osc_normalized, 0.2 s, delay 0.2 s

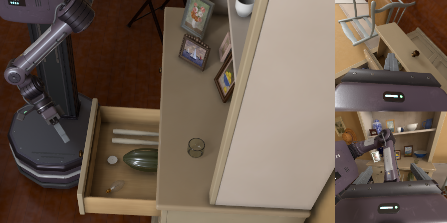R 475 -29 1238, -32 95 -7, 95 32 -2, 110. L 571 188 911, 53 56 -64, -64 -23 -73, 0. Camera 1595 482 2270, -65 3 -76, -2 100 6

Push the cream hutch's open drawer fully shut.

[0.002, 0.003, 0.000, 0.000, 0.000, 0.000, -1.00, 0.012, 0.107, -0.220, -0.016, -0.047, 0.014, 1.00]
